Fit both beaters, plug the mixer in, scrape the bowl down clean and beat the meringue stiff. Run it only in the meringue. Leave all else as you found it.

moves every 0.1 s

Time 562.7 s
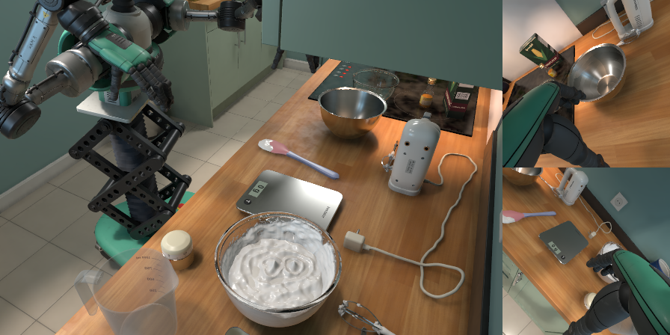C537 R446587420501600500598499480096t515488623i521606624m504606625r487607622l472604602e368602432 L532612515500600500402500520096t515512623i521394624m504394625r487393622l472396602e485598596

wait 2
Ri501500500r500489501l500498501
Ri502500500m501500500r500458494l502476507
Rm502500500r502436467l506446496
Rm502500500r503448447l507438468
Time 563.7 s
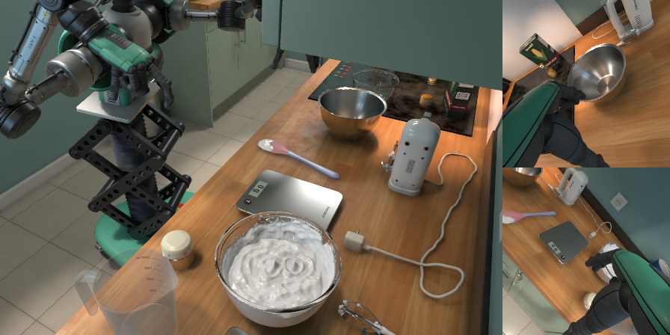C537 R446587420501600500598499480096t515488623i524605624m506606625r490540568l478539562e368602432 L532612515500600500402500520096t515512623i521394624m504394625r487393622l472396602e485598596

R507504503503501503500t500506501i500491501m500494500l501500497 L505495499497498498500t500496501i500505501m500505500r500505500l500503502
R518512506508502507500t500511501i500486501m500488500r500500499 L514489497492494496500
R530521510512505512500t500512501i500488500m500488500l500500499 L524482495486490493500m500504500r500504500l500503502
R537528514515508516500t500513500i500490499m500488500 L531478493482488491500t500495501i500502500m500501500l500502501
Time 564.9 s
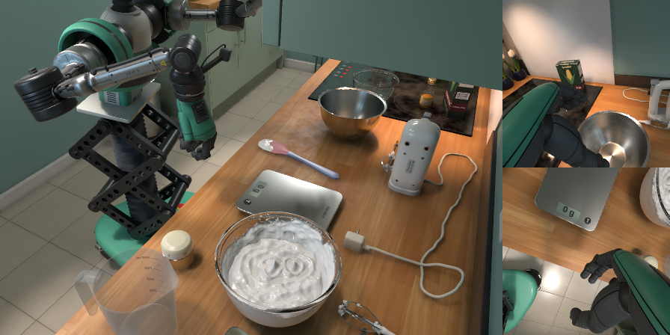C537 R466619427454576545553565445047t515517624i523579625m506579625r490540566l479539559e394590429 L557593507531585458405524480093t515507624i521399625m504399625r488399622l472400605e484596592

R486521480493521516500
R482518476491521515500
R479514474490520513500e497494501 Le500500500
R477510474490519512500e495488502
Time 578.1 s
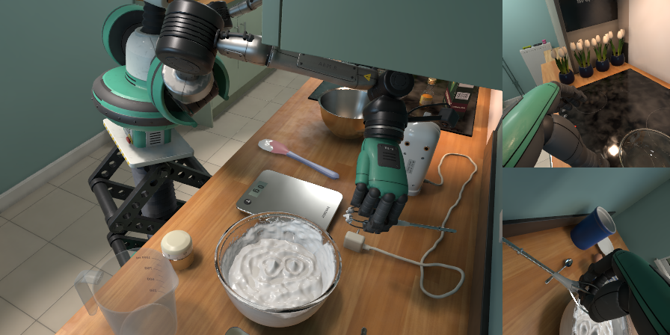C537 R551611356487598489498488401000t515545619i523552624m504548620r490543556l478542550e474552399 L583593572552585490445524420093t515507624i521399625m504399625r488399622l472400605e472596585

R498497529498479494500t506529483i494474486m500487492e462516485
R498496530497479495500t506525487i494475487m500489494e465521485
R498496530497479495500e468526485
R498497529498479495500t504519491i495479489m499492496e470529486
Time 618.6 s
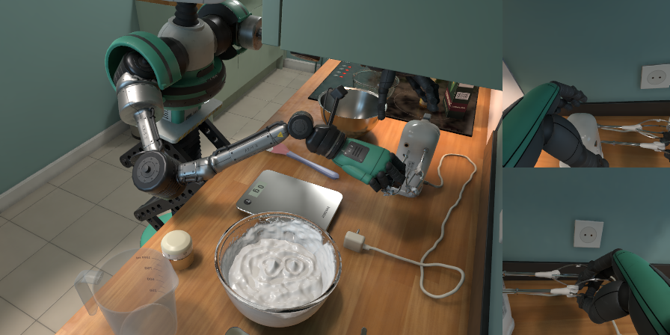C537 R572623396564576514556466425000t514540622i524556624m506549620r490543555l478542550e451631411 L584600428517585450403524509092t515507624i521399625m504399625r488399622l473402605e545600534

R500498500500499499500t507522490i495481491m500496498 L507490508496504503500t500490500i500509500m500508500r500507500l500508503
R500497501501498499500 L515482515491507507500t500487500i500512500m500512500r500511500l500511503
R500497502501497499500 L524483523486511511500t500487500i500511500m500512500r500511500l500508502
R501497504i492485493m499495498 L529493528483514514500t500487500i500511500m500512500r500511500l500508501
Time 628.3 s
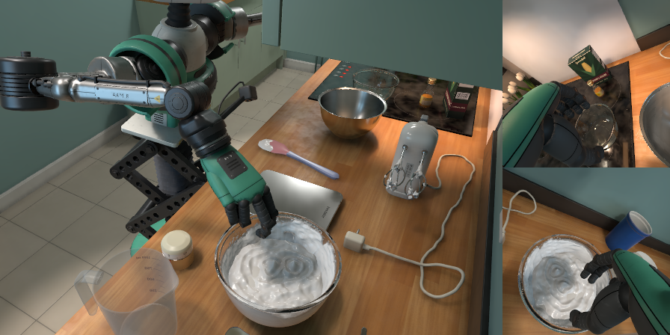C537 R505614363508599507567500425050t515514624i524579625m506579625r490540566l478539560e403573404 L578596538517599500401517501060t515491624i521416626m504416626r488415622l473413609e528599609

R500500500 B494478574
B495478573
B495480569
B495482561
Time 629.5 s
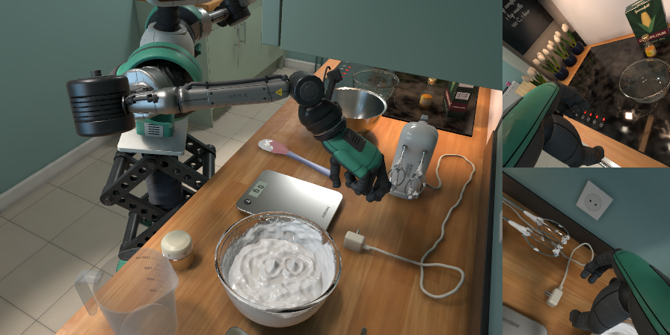C537 R549614381505599509588500453050t515514624i524579625m506579625r490540566l478539560e440574385 L558596571516599506407517467060t515491624i521416626m504416626r488415622l473413609e487599621

hold
R503512500t500499500i500501500m500501500
R507525501
R510537502
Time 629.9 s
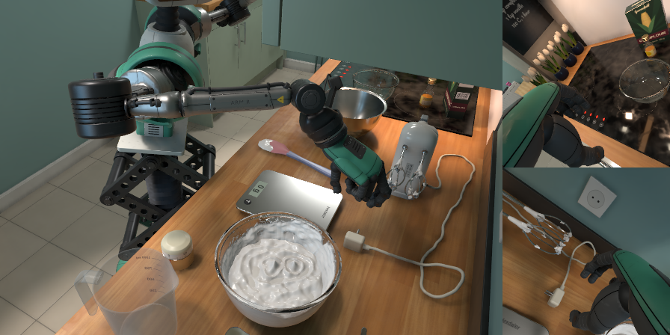C537 R551619381505599509588500453051t515514624i524580625m506580625r490540566l478539560e441574384 L558596571516599506407517467060t515491624i521416626m504416626r488415622l473413609e487599621

R511543501
R510545501
R508543501
R505538501
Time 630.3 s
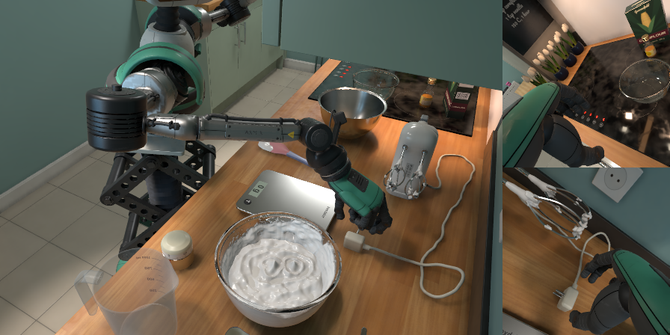C537 R555638382505599510588500453051t515513624i524580625m506580625r490540566l478539560e446579383 L558596571516599506407517467060t515491624i521416626m504416626r488415622l473413609e487599620

R502532500
R500522501
R499514500
hold
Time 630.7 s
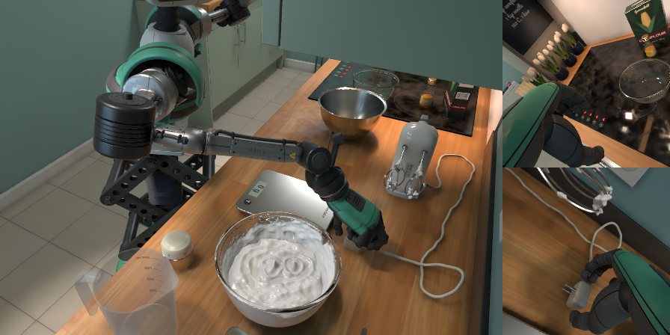C537 R556649382505599510588500453051t515513624i524580625m506580625r490540566l478539560e448581382 L558596571516599506407517467060t515491624i521416626m504416626r488415622l473413609e487599620

R500501500
hold
Rt500505500i500495500m500495500
hold
Rt500505500i500495500m500495500
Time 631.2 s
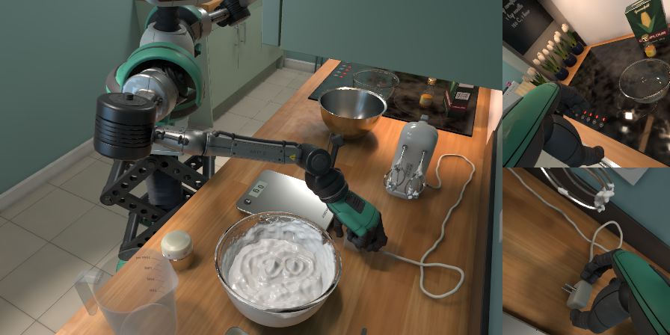C537 R556649382505599510588500453045t515517624i524576625m506577625r490540566l478539560e449581382 L558596571516599506407517467060t515491624i521416626m504416626r488415622l473413609e487599621

Rt500504500i500495500m500495500
Rt500504500i500495500m500495500
Rt500504500i500495500m500495500
Rt500499500i500501500m500495500
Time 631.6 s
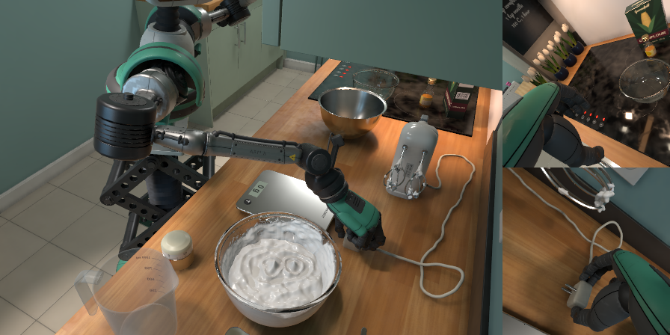C537 R556649382505599510588500453037t515519625i524572626m506572626r490540566l478539560e449581382 L558596571516599506407517467060t515491624i521416626m504416626r488415622l473413609e487599621

Rt500504499i500498499m500498499l500500499
Rt501513498i499494499m500495498r500501498l501500498
Rt501521495i499490498m500492497r500500497l501500497
Rt501521495m500491497
Ri499489498m499490497r500500497l501500497
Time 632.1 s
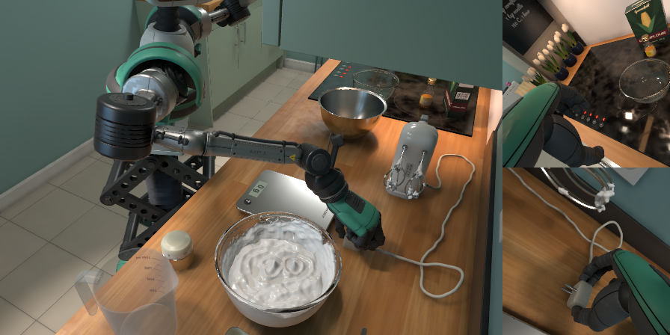C537 R556649382505599510588500453035t515521624i524571625m507571625r490540563l479539557e449581382 L558596571516599506407517467060t515491624i521416626m504416626r488415622l473413609e487599620

Rm499489497r500500497
Rl501501497
Rm500490497r500500497
R500500501500503500500l500500498
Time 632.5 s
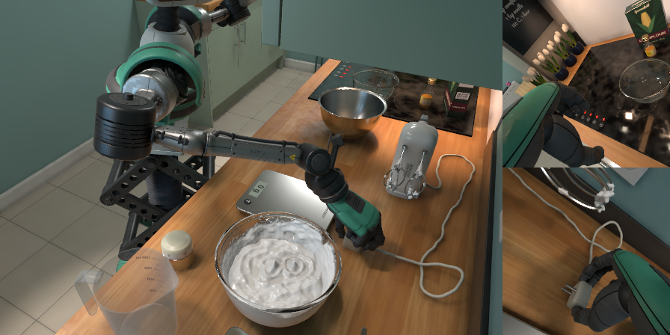C537 R556649382505599510588500453035t515521624i524571625m506571625r490540560l480540554e448581382 L558596571516599506407517467060t515491624i521416626m504416626r488415622l473413609e487599620

R501499502499508500500t502520495r500501497l500500498
R502498504499513500500
R503498505500518500500
R503498505500521500500r499501498l500501499
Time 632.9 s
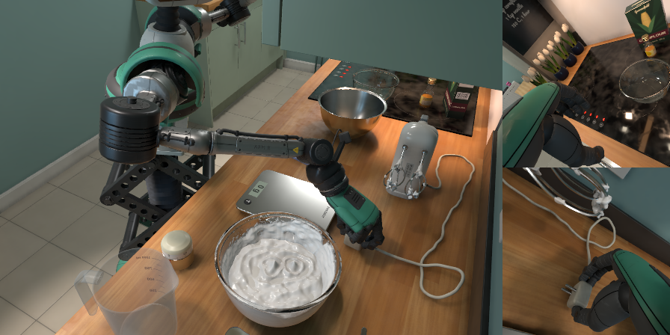C537 R556649383507599508578500438035t515521624i524571625m506571625r491541558l479540552e451584381 L558596571516599506407517467060t515491624i521416626m504416626r488415622l473413609e487599621

R503498506500522500500
R503498507500522500500
R504499506500521500500
R504500506499521500500r500502499l500501499
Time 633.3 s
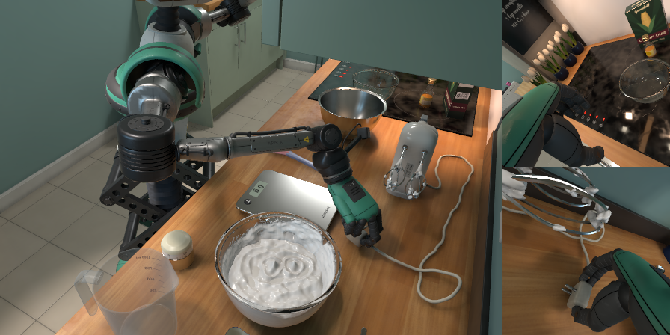C537 R558649386509599506554500416035t515521624i524571625m506571625r490541556l479541551e457593381 L558596571516599506407517467060t515491624i521416626m504416626r488415622l473413609e487599620

R503501507499521501500
R503501506500519501500
R503500505500516500500
R502500504499511500500t501510498i499495499m500495498
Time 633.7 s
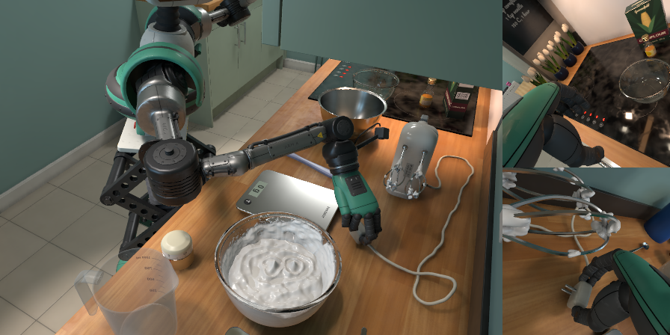C537 R559649388510599503528500404035t515521624i524570625m507571625r490543556l478542551e466607382 L558596571516599506407517467060t515491624i521416626m504416626r488415622l473413609e487599620

Rt501500500i500500501m500499500
R499500500500501500500t500499500i500501500m500501500
Rt500499500i500502500m500502500
Rt500499500i500502499m500502500
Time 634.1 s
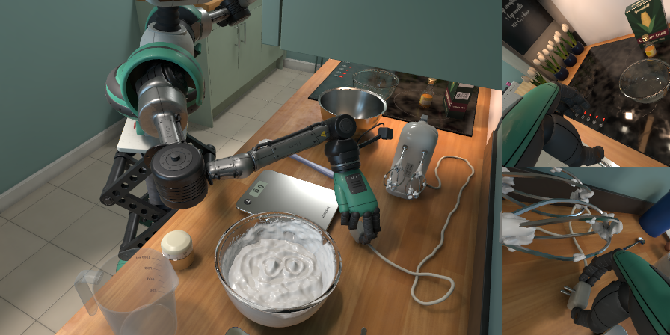C537 R559649388510599502523500403039t514518624i524572626m507573626r490543556l478542551e468609383 L558596571516599506407517467060t515491624i521416626m504416626r488415622l473413609e487599620

R500500500t500498500i500503500m500503500
Rt501494500i500508500m500508500r500500503l501498502
Rm500507500r500497506l500498505
Rt501497500r500498504l500499504
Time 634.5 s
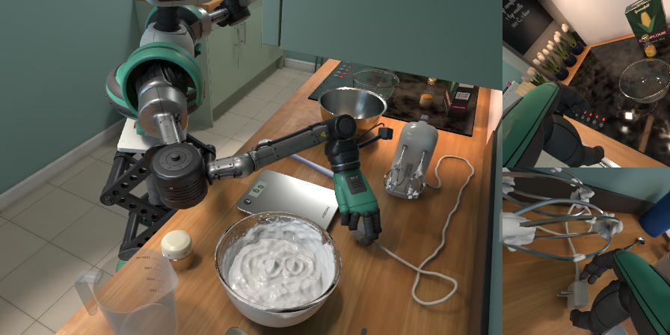C537 R560649388510599502524500403050t515514624i524579626m507579626r490542558l479540553e468609383 L558596571516599506407517467060t515491624i521416626m504416626r488415622l473413609e487599621

Rt500499500r500498506l500499506
R499500500501500497500r500499505
R498501499502500493500l501500504
R497501498503500487500l501500502
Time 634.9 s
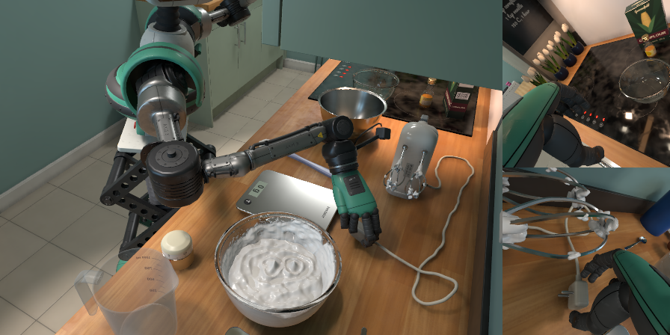C537 R560650388515599504524500403053t515513624i524580626m507581626r490540565l478539558e465606382 L558596571516599506407517467060t515491624i521416626m504416626r488415622l473413609e487599621

R496501499504500482500r500500501
R496502499505500480500
R496503499506501480500
R496502499506500480500
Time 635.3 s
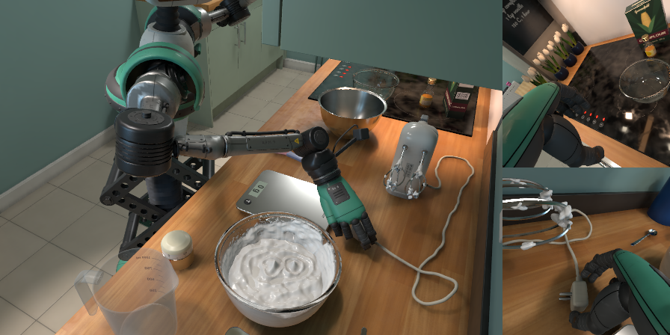C537 R559650388542590509523499403053t515513624i524580626m507581626r490540566l479539560e455587381 L558596571516599506407517467060t515491624i521416626m504416626r488415622l473413609e487599621

R496503499505500480500
R497503499505500481500
R498502499505500484500
R498501500503500490500
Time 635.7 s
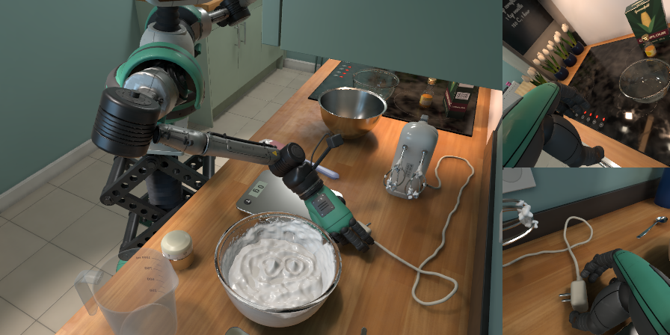C537 R559651388565575516524500403053t515513624i524580626m507581626r490540566l479539560e449580382 L558596571516599506407517467060t515491624i521416626m504416626r488415622l473413609e487599621

hold
hold
hold
R500499501500494500500
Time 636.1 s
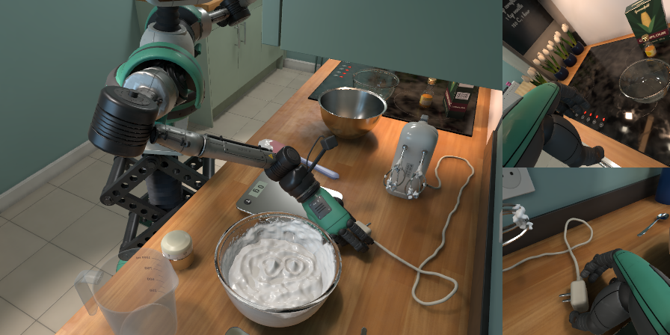C537 R559651388567572516524500403053t515513624i524580626m507581626r490540566l479539560e448580382 L558596571516599506407517467060t515491624i521416626m504416626r488415622l473413609e487599620

R501499501500488500500
R501499501500486501500
R500500501500487501500
R500500501500492501500
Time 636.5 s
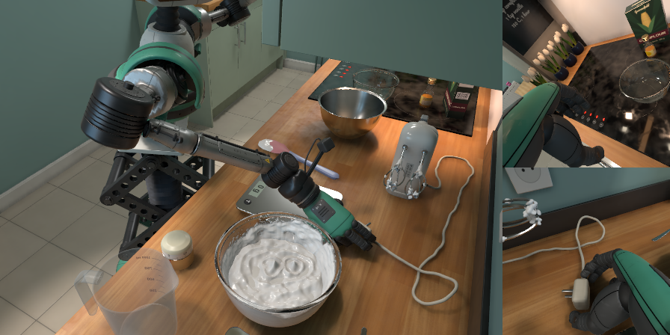C537 R559651389562573528541500409053t515513624i524581626m507581626r490540566l479539560e446576384 L558596571516599506407517467060t515491624i521416626m504416626r488415622l473413609e487599621

R500500501500497500500
R500500500
Rt500503500i500497500m500497500
Rt500505500i500495500m500494500
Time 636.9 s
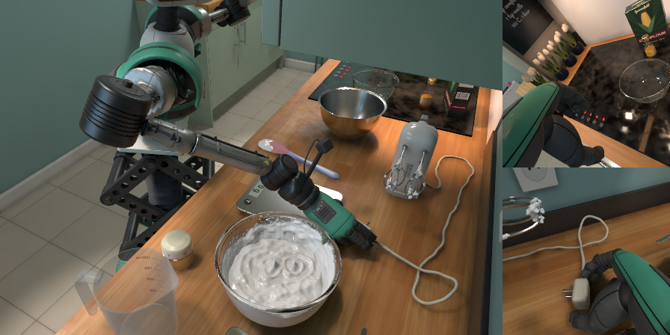C537 R559651389562573530544500410051t515514624i524580626m507579626r490540566l479539560e446576384 L558596571516599506407517467060t515491624i521416626m504416626r488415622l473413609e487599621

Rt500505500
Rt500504500i500495500m500494500
Rt500504500i500494500m500494500
Rt500504500i500494500m500494500
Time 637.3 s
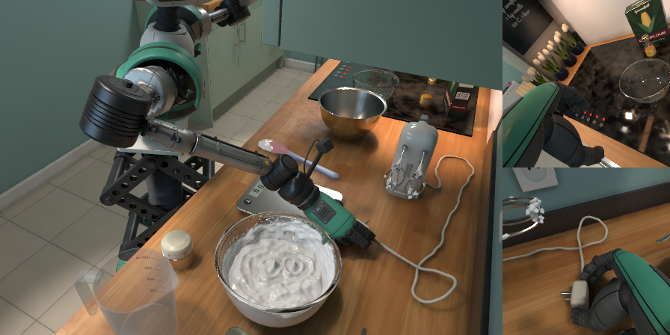C537 R559651389562573530544500410040t515518624i524574626m507573626r490540566l479539560e446576384 L558596571516599506407517467060t515491624i521416626m504416626r488415622l473413609e487599621

Rt500499500i500494500m500499500
Ri500494500
Ri500494500
Rt500509499i499495499m499494498
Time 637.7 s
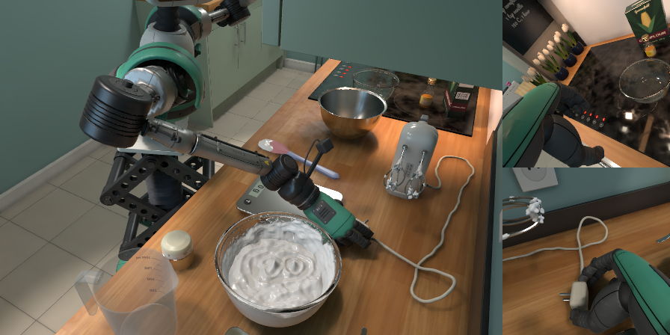C537 R559651389562573530544500410039t515516625i524568626m507572626r490540566l479539560e446576384 L558596571516599506407517467060t515491624i521416626m504416626r488415622l473413609e487599621

Rt502530493i498487496m499485495r500501498l500501498
Rt505547482i497479492m499478491r500500497l500500497
Rt506551477i497475490m499477489
Rt505545482i496476492m499479492r500500497l501500497
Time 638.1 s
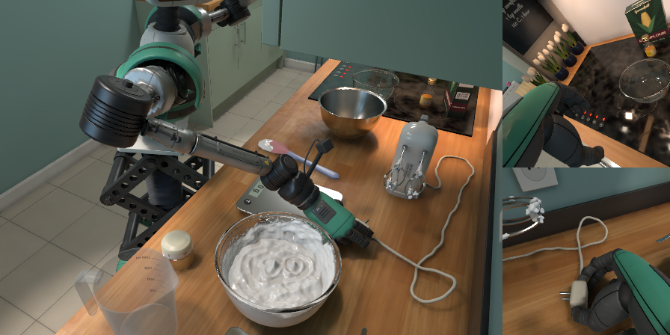C537 R559651389562573530544500410033t515520624i526568626m506569625r490540563l479539557e446576384 L558596571516599506407517467060t515491624i521416626m504416626r488415622l473413609e487599621

Rt503537487i496480493m499483493r500500497
Rl501501498
Ri497479493r500500497l500500498
R500498499
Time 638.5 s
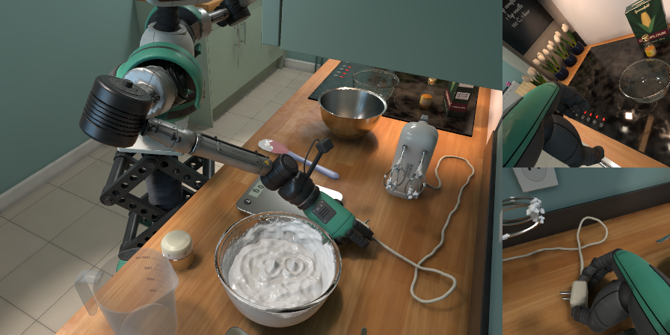C537 R559651389562573530544500410033t515520624i524569626m505569625r490540560l479540554e446576384 L558596571516599506407517467060t515491624i521416626m504416626r488415622l473413609e487599621

R503488495500504500500r500501497l500500498
R505477491500508500500
R506471490500509501500
R506472491500508501500t504539485i498477492m501481492r499501499l500501499
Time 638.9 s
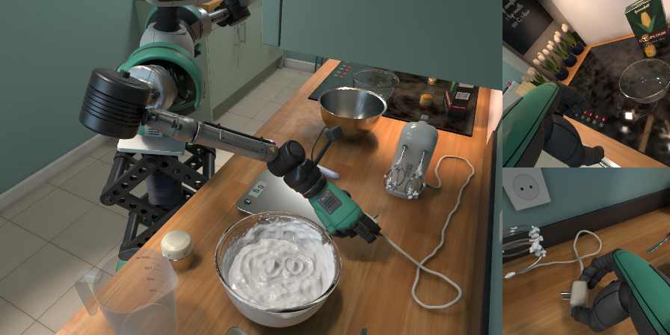C537 R561641385564573523534500406033t515520624i523569626m505569625r490541557l479540552e446573385 L558596571516599506407517467060t515491624i521416626m504416626r488415622l473413609e487599620

R503482494500505500500t505543482i497475491m500479491
Rt505547479i496473490m500477490l500501499
Rt506549477i495472489m499476489r500501499l500501499
hold
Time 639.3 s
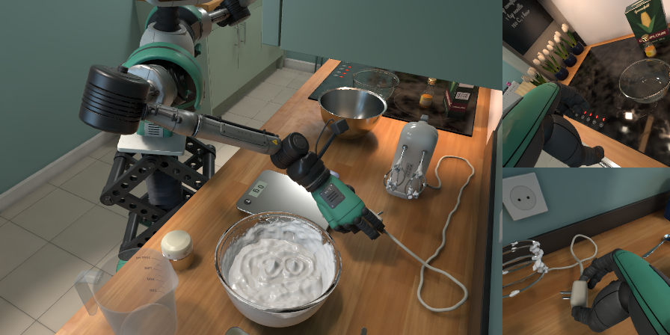C537 R562638384565573522531500405033t515521624i522569626m505569625r490542557l478541551e445571385 L558596571516599506407517467060t515491624i521416626m504416626r488415622l473413609e487599621

R501498500i498471488r500501499
R502488499
R503478497501501500500
R503469490508505499500
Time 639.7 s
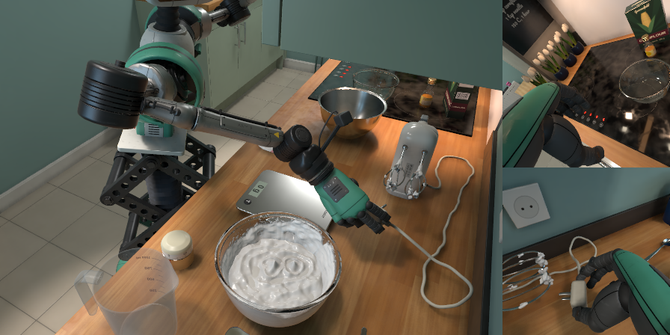C537 R563632383565573522530502405032t513521624i528567626m506570626r490542556l478542551e445569386 L558596571516599506407517467060t515491624i521416626m504416626r488415622l473413609e487599620

R502463485515510499500
R500463482520512498500
R499468481522513498500m499474488r500501500
R499473481523514498500
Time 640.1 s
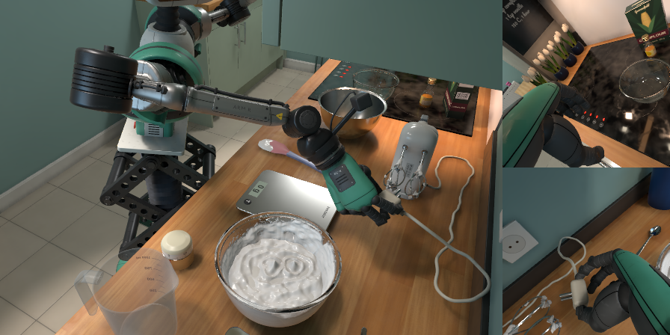C537 R563617376572562530513531406024t510524623i531568626m503558621r490543556l478542551e442565389 L558596571516599506407517467060t515491624i521416626m504416626r488415622l473413609e487599620

R499476482524514498500t513546477i489469486m501488495
R499479483524513498500i489467485m503493497
R498482482524513498500
R498486482523514499500t508544478i492462484m501496499
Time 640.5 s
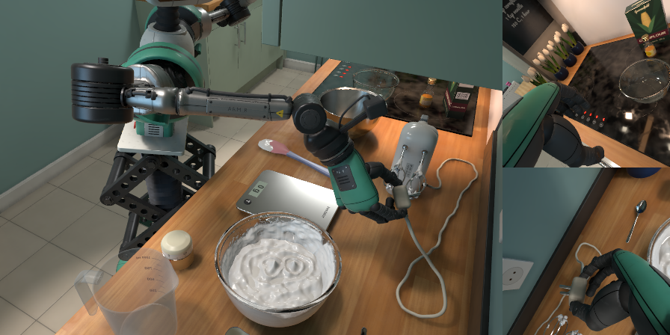C537 R563608368581548534496562422023t522525623i523573626m506553618r490543556l478542551e441569387 L558596571516599506407517467060t515491624i521416626m504416626r488415622l473413609e487599621

R499488482523514499500t501544478m501501503
R499492483523514498500m500504504
R499494483523514498500
R498498482523514498500t497544478
